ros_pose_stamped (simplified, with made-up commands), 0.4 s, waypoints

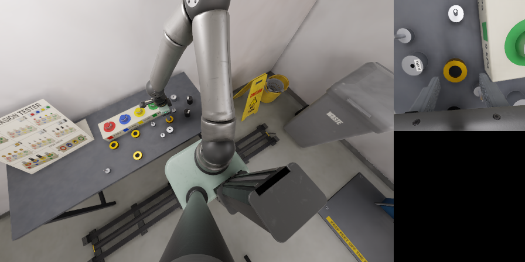R 398 70 74, 0 0 -100, 100 -10 0, 60. Base. Camera -20 120 755, 31 -20 -93, -53 -85 0
pose: {position: {x: 0.3978, y: 0.0699, z: 0.0738}, orientation: {x: 0.741, y: 0.672, z: 0.000, w: 0.002}}
gripper: {position: 0.0601}
base: {forward: 0.0000, left: 0.0000, turn_left: 0.000}

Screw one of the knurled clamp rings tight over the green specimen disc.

pose: {position: {x: 0.3890, y: 0.0670, z: 0.0633}, orientation: {x: 0.711, y: 0.704, z: 0.001, w: 0.001}}
base: {forward: 0.0000, left: 0.0005, turn_left: 0.000}
